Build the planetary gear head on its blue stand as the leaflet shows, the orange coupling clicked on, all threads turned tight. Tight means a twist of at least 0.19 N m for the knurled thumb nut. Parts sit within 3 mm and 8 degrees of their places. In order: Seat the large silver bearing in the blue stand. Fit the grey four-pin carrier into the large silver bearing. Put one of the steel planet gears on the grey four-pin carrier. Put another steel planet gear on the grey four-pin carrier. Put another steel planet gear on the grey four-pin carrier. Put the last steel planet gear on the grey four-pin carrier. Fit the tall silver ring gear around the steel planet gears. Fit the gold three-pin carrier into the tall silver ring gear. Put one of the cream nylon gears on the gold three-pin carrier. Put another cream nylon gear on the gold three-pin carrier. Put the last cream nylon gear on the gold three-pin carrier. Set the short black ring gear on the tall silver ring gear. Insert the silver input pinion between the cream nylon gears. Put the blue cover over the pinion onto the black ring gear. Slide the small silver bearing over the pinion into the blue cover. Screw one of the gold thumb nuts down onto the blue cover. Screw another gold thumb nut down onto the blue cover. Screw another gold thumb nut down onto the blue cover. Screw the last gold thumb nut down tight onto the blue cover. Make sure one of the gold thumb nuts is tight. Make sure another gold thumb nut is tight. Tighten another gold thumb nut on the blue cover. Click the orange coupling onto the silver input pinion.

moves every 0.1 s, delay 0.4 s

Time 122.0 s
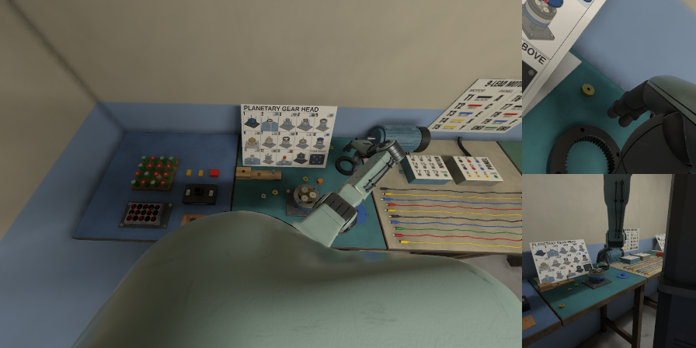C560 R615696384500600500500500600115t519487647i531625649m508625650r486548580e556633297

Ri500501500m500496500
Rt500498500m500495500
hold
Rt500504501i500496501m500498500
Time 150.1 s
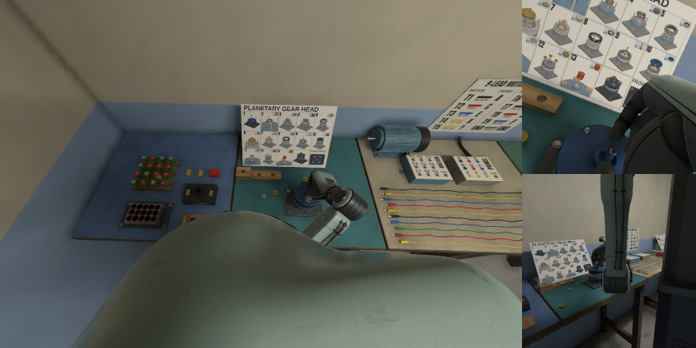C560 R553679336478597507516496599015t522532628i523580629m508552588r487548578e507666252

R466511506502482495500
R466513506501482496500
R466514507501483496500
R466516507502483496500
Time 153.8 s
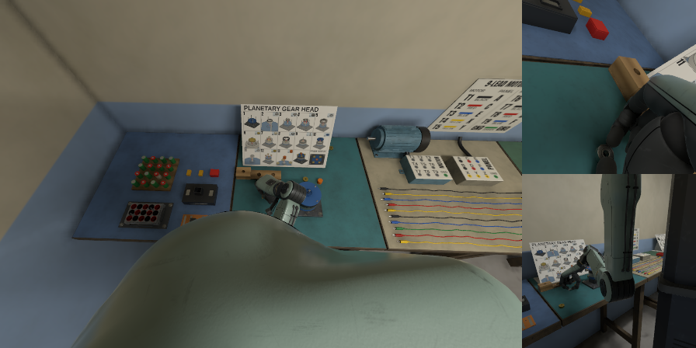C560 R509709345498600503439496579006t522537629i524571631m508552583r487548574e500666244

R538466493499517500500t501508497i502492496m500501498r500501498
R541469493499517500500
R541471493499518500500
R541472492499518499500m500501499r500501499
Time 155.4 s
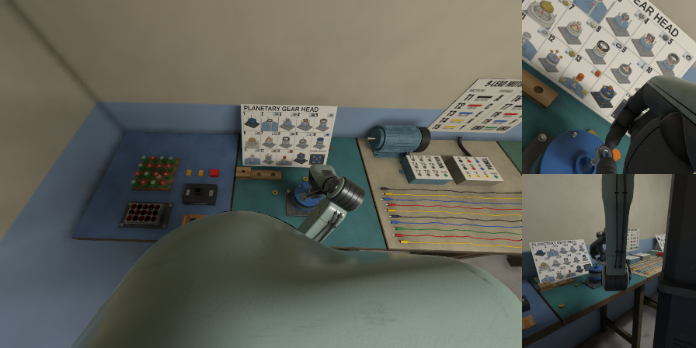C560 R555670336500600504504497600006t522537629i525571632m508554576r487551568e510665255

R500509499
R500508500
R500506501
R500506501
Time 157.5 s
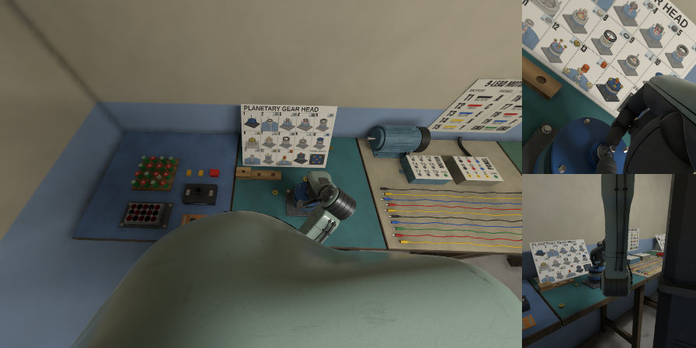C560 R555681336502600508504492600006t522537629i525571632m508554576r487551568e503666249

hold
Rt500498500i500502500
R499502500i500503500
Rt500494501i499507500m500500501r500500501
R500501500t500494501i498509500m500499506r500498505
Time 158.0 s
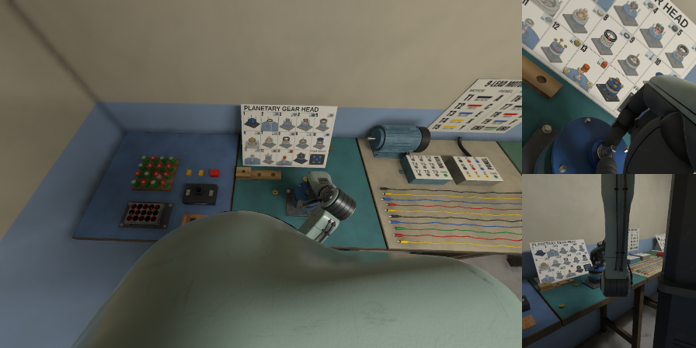C560 R556681336502600508504492600007t522536629i525571631m508554576r487551568e503666249

R500496500i498508500m500498509r500497508
R500490500i499502500m500498509r500498508
R500481500t500501500i500498499m500500506r500499506
R500475500t500503500i500497500m500500504r500500504
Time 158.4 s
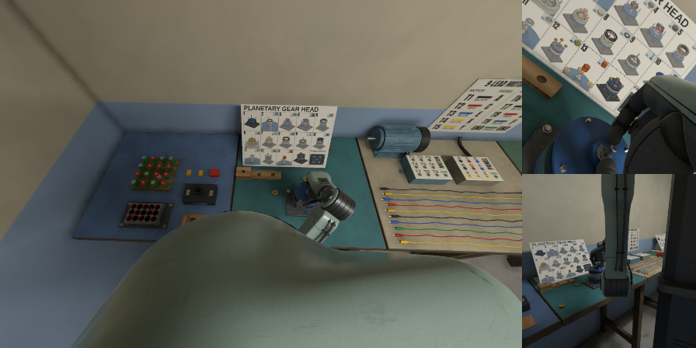C560 R555681336502600508504492600010t522535628i525574631m508554576r487551568e503666249

R500479500t500504500
R500487500m500500502
R500493500t500502500
hold
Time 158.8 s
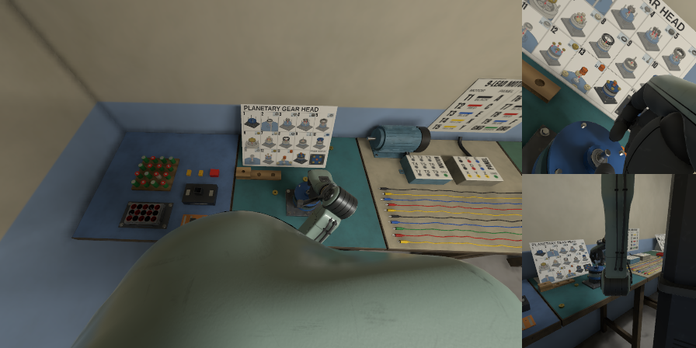C560 R555675336502600508504492600016t522531629i523579630m508553587r487548578e506666252

hold
hold
Rt500499501i500502502m500500501
Rt501492510i499511512m499501511
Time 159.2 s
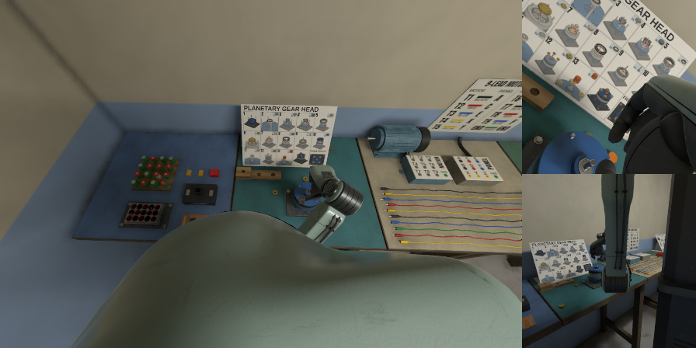C560 R555670336502600508504492600012t522534629i523578631m508552589r487548579e508666253

Rt501479518i500527518m498517540
Rt499463518i503539515m499543555
Rt500462509i507532506m501568544
Rt497475500i507517499m501549520
Ri505506499m501529502
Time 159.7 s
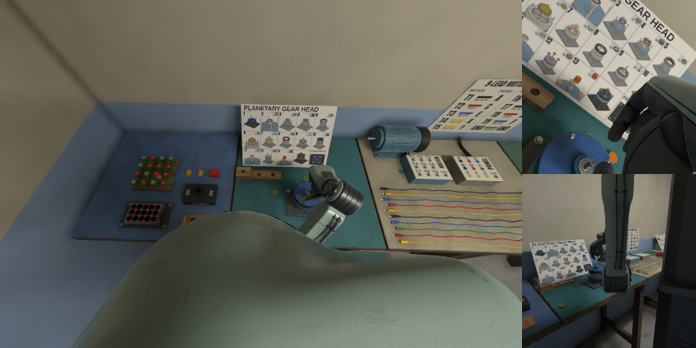C560 R555670336502600508504492600028t523525640i522592644m507554606r487548579e508666253

Rt497496499m501512499
hold
hold
R501500502t500503501i500494501m500494500
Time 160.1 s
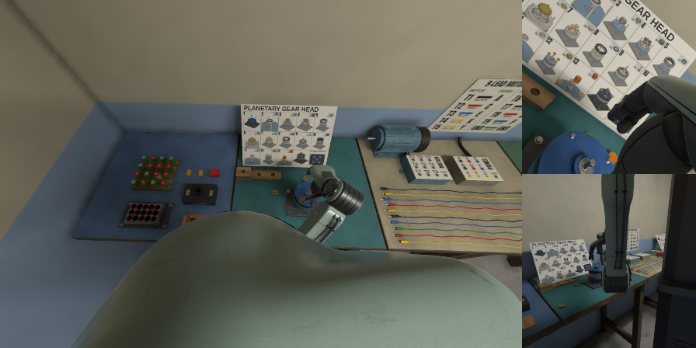C560 R555670336502600508504492600112t521488648i530622650m507618650r487548579e508666253

R503500505t500507501i500490501m500490500
R506500511t500510501i500488501m500488500
R509499516500499500500t500510500i500490500m500489500
R511499520t500510500i500490500m500489500
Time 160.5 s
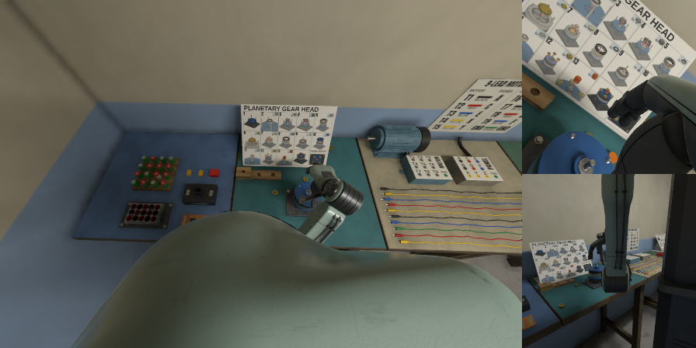C560 R555670336502600508504492600115t519487648i530624649m508624650r487548579e508666253

R514500524499499500500t500510500i500490500m500489500
R515500526t500511500i500489500m500489500
R515499526t500511500i500489500m500489500
R515500526500499500500t500511500i500489500m500489500
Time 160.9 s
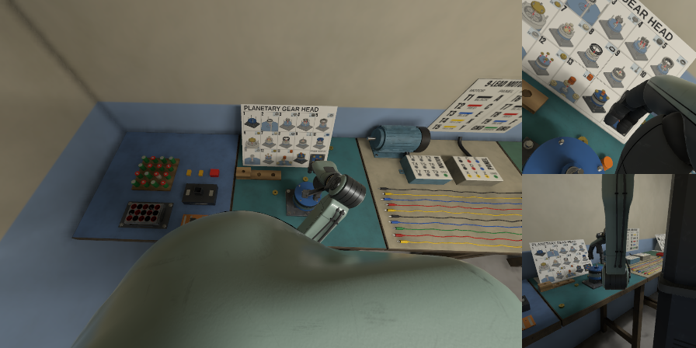C560 R559670343501600507503493600089t519500649i530609650m508609650r487548579e513665259

R515500526t500510500i500490500m500489500
R515499526t500510500i500489500m500489500
R515499526500500500500t500510500i500494500m500495500
R515500526499499500500t500500499i500499500m500499500
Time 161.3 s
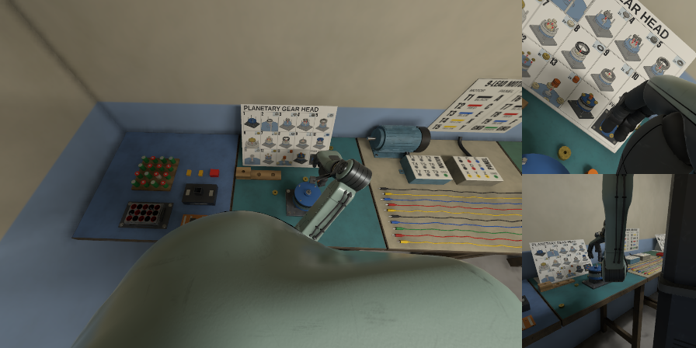C560 R566670354501600506501494600062t519514649i530595650m508594650r487548579e521662268

R514500525t500503499i500497499m500497499r500500499
R512499521t500500501i500498500m500498500r500500501
R510499516t500504501
R507500511500500499500t500504500r500500501
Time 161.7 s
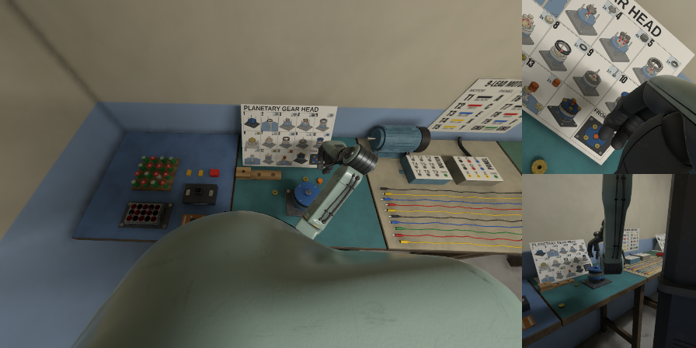C560 R573670366500600504500496600042t519524649i530586650m508586650r487548579e528657278

R504500506t500505499i500498500m500498500r500500499
R501499503t500502500i501500500m500501500r500500499
Rm500501500
R500500500i500501500m500501500r500500501
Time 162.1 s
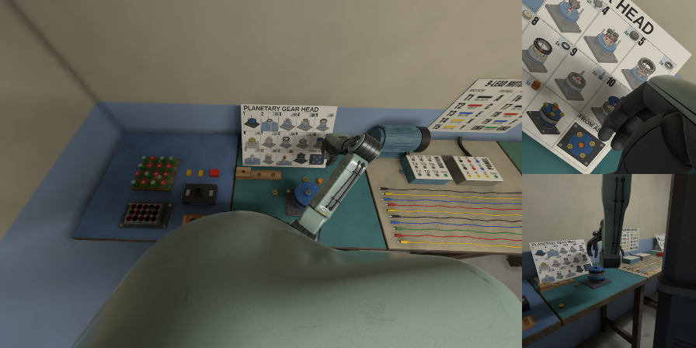C560 R577670373500600504500496600039t520525649i530584650m508584650r487548580e532654282

hold
R500501499
R500505500e500505499
R500513500e500513500
R499520500e500520499
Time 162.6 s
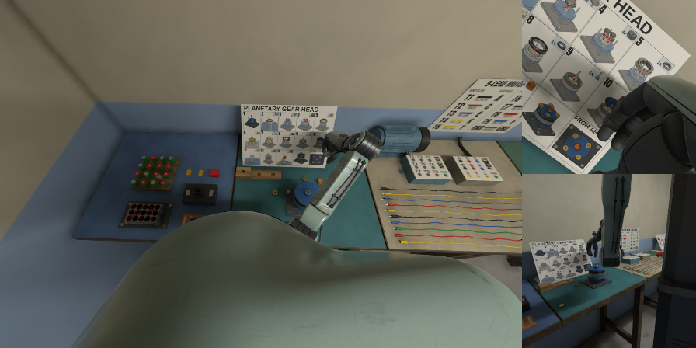C560 R578670374501600504500496600036t520528649i531584650m508584650r487548580e533653284

R499524500e499522499
R500525500e499521499
R500522500e500520499
R500514500e502519501
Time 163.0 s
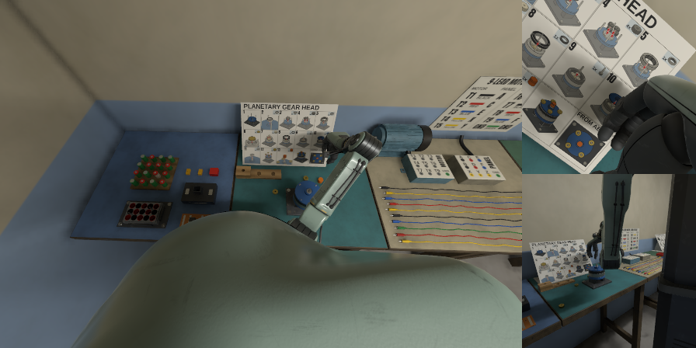C560 R578671374501600504500496600036t520528649i531584650m508584650r487548580e533652284

R500505500e502512502
hold
hold
hold
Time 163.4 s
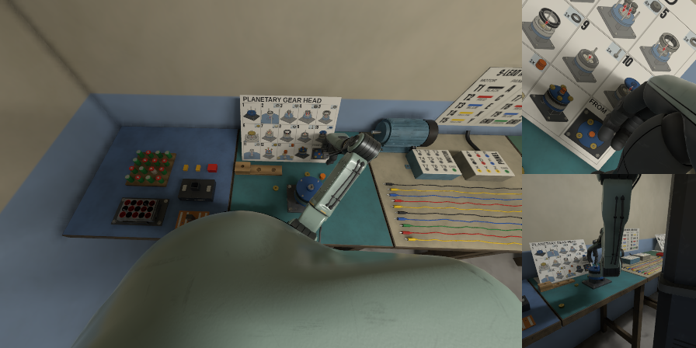C560 R578671374501600504500496600036t520528649i531584650m508584650r487548580e533653284

hold
R500493500
R500484500
R500472500
R501462501
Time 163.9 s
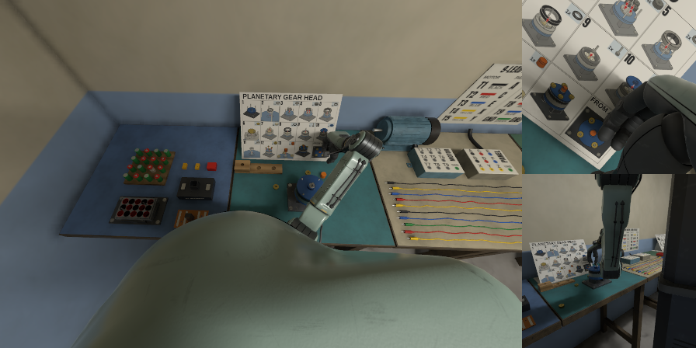C560 R578670374501600504500496600036t520528649i531584650m508584650r487548580e533653284

R503455504
R505452509
R508452515500499501500
R512455521
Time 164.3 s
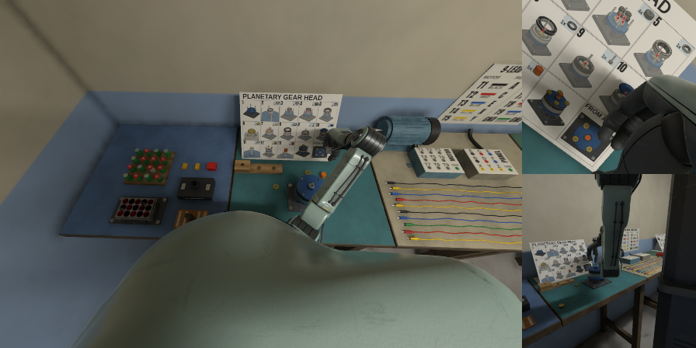C560 R578663374501600504500496600036t520528649i531584650m508584650r487548580e535652286

R516461528499499500500
R519468533
R521478538
R523488540500499500500
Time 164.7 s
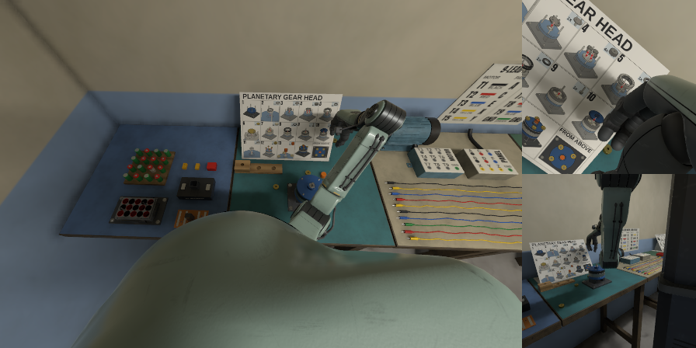C560 R580643378501600504499496600036t520528649i531584650m508584650r487548580e543643296

R522501538
R520513536500499499500
R517527531500499499500
R513539524
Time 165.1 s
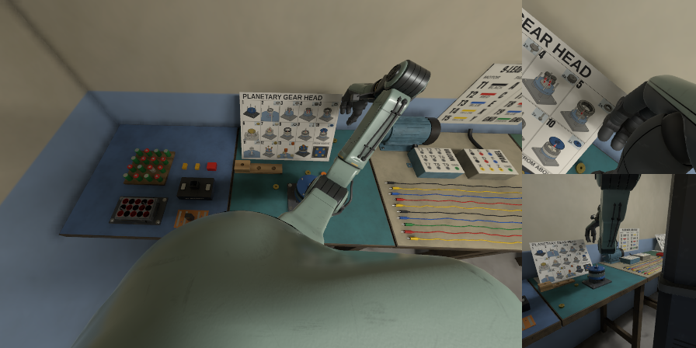C560 R588628392500600503498497600036t520528649i531584650m508584650r487548580e552626309

R509549516501500499500
R505552509
R502554504501499499500
R500554501
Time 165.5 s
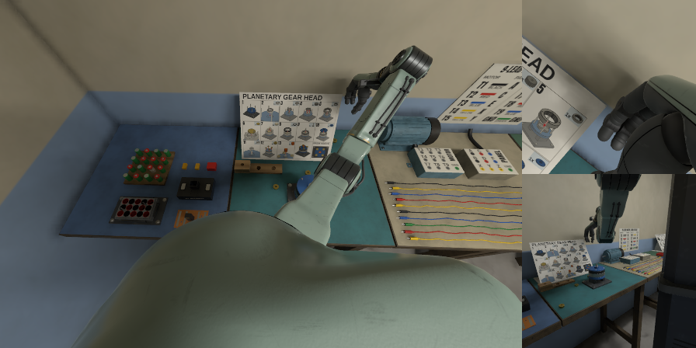C560 R598635409499600500496500600036t520528649i531584650m508584650r487548580e556612317

R500553499
R500551499
R500542499
R500528499
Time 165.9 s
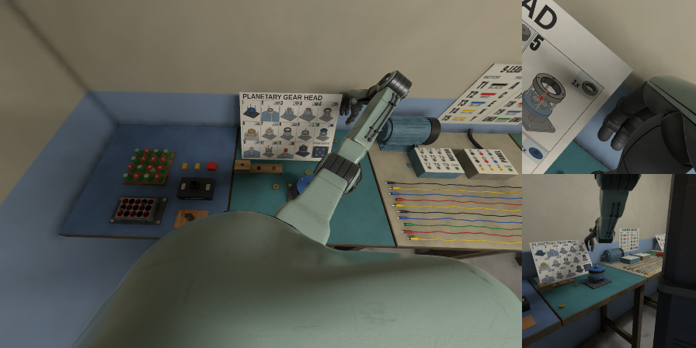C560 R600657413499600500495500600036t520528649i531584650m508584650r487548580e555615316

R500515499
R500506499500500500500
hold
hold
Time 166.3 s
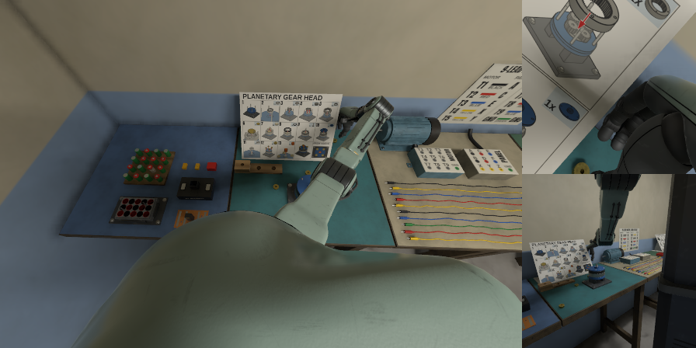C560 R600676413499600500495500600036t520528649i531584650m508584650r487548580e554617315

R500506499
R500512499
R500519500
R501522500500500499500t500503500i500497500m500498500
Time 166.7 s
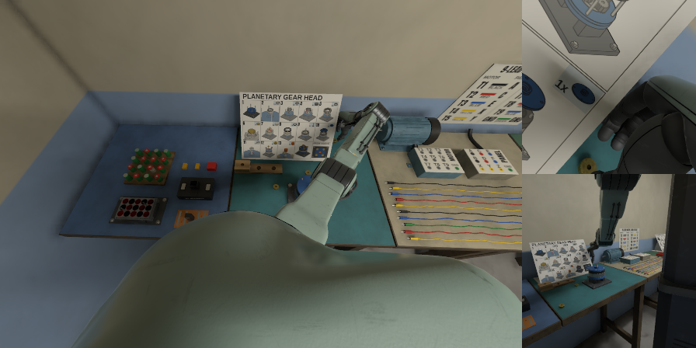C560 R600679413499600500495500600036t520528649i531584650m508584650r487548580e554617315

R500519500t500506500i500494500m500495500
R500514500t500506500
R500507500t500505500i500494500m500495500
Rt500505500i500494500m500495500
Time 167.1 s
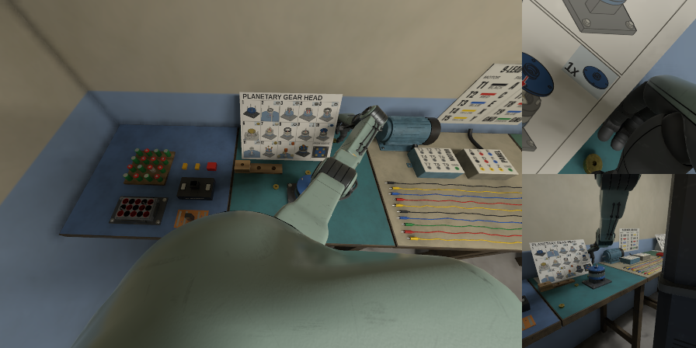C560 R600684413499600500495500600036t520528649i531584650m508584650r487548580e554616316

Rt500505500i500494500m500495500
Rt500506500i500494500m500495500
Rt500507499i500499499m500495500
Rt500503499m500495500
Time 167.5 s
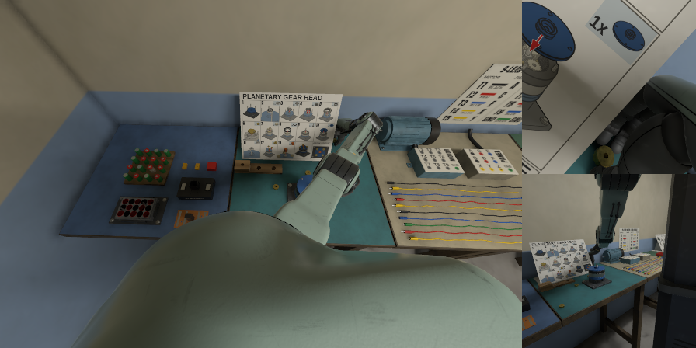C560 R600690413500600500495500600025t520534649i531577650m508579650r487548580e555614317

Rt500508498i499496499m500499499r500500499
Rt500514496i499492498m500496497r500500497
Rt501521494i499490497m500494496r500500496
Rm499493497r500500496
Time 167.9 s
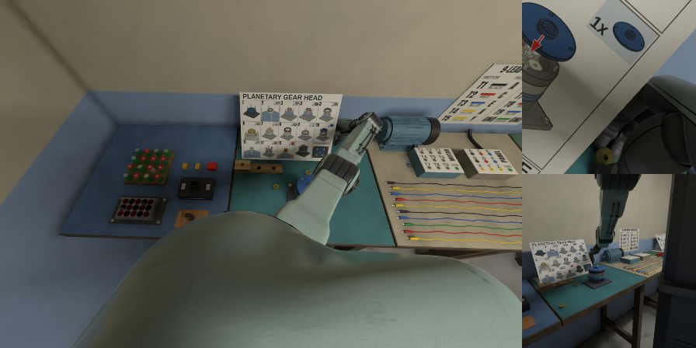C560 R600690413500600500495500600018t520535650i531572651m508573650r487548580e555614317

R500500501r500500496
R500495501r500500497
R500487501r500500497
R500474500i498491498r500501497
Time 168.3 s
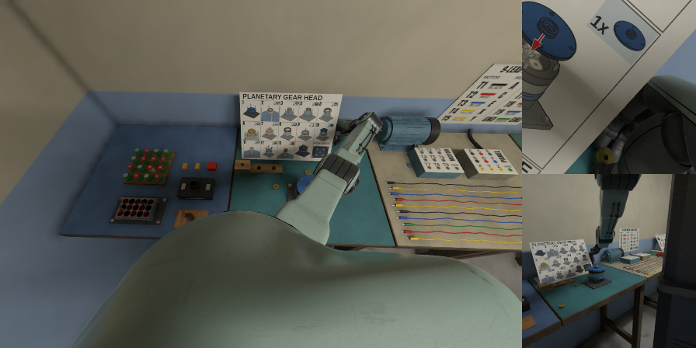C560 R600690413500600500495500600015t520537649i531571650m508572649r487548577e555614317

R499463499
R499457499m500492497r500501497
R500454500
R500453500r500501497
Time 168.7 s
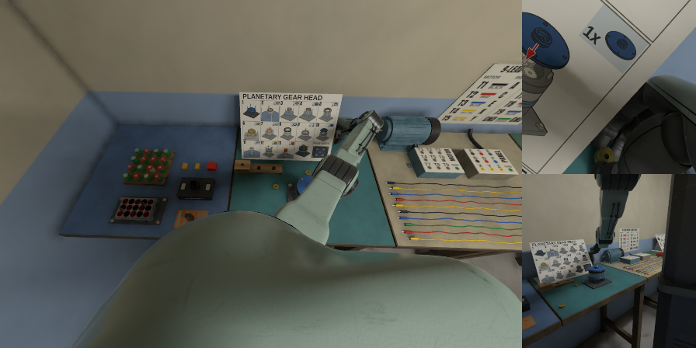C560 R600687413500600500495500600014t520538649i532571650m507573649r487549573e554616316

R500454500
R500455500
R500459500r500501499
R500470500
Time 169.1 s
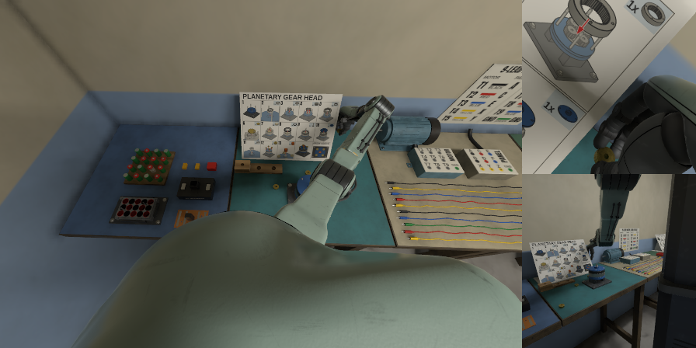C560 R600667413501600501495499600014t520538649i532571651m507573650r487550569e554617315

R500482500
R500492500
hold
hold
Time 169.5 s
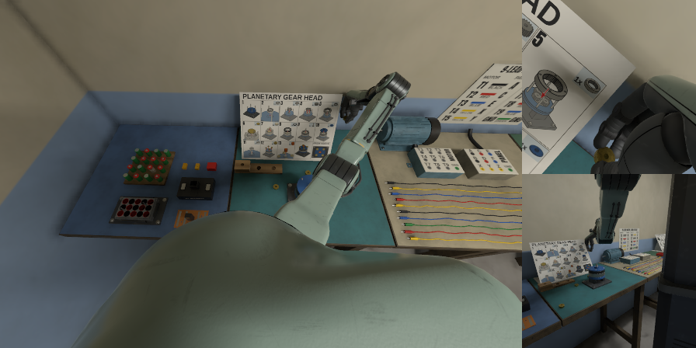C560 R600650413501600500495500600014t520538649i532571651m507573650r487551568e555614317

hold
hold
Ri497490496 B495500500
B485500500
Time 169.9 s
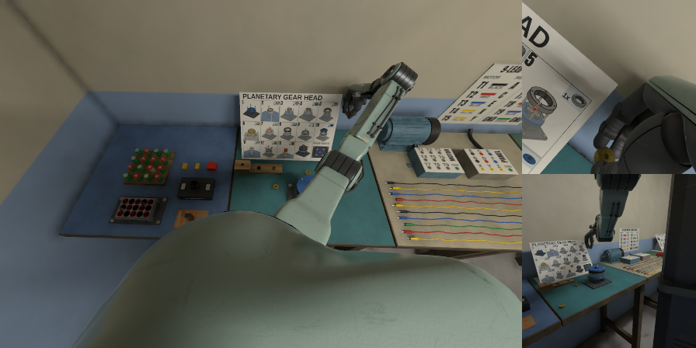C560 R600645413500600500495500600014t520538649i532571651m507573650r487551567e556612318

B474500499
B465500499
R501497496 B457500499
B451500499
B446500499
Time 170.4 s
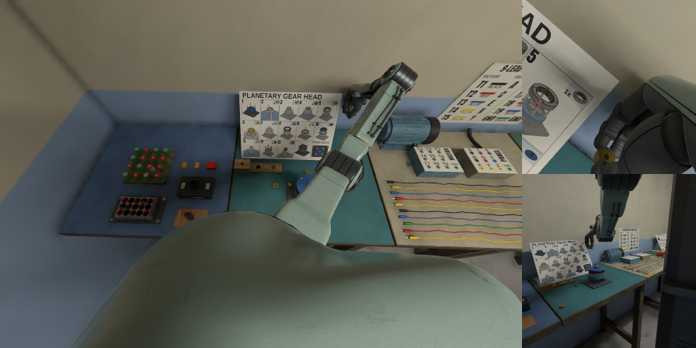C560 R600646412500600500495500600014t520538649i531571650m507572650r487551567e556612316

B443500499
B442500499
B444500499
B448500499
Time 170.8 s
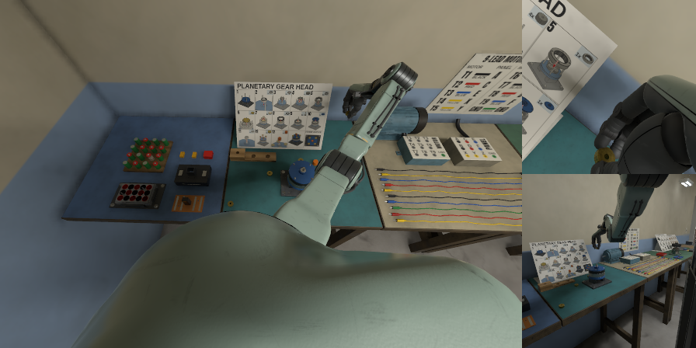C560 R600645413500600500495500600014t520538649i531571650m507572650r487551567e557612314

B453500499
B459500499
B468500499
B478500499
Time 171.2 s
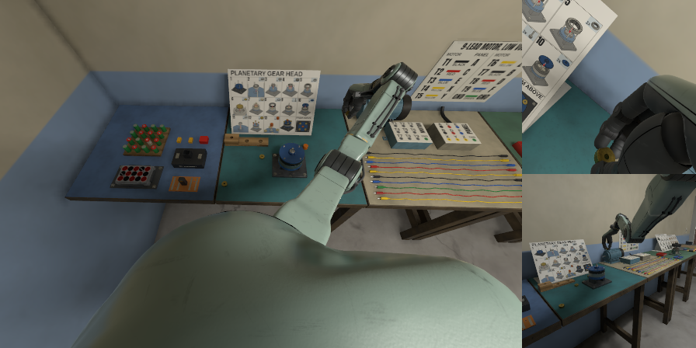C560 R600645413500600500495500600014t520538649i531571650m507572650r487551567e557612316

B488500499
hold
hold
hold
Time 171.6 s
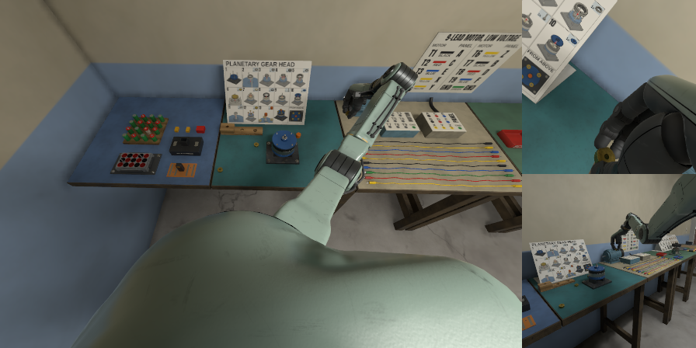C560 R600645413500600500495500600014t520538649i531571650m507572650r487551567e556612318

hold
hold
hold
hold
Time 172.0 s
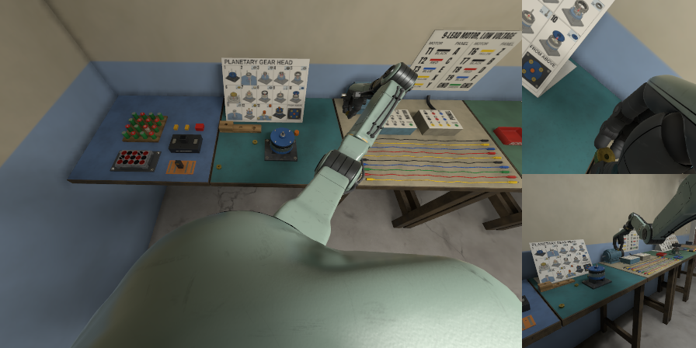C560 R600646413500600500495500600014t520538649i531571650m507572650r487551567e556612317

hold
Rt500517495
hold
R496500498500499500500
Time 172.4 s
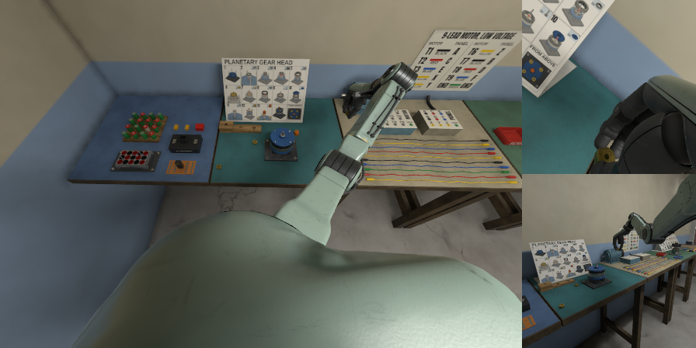C560 R600645413500600500495500600014t520538649i531571650m507572650r487551567e556612318

R490500497500497500500
R478501494500493500500
R465503491500489500500
R457504488500487500500
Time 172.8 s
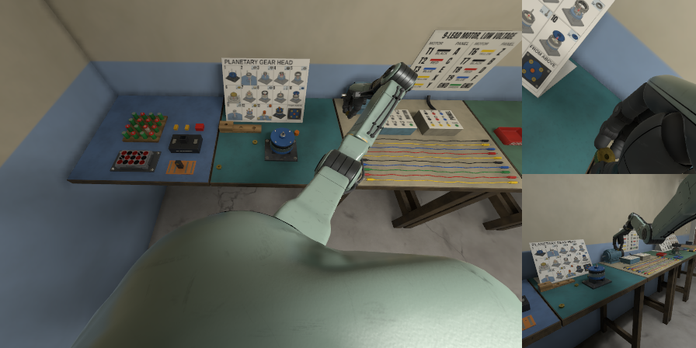C560 R600645413500600500495500600014t519538649i530571650m507572650r487551567e556612318

R453504486499486500500
R452504486499485501500
R451504487499485501500
R452505486499485501500
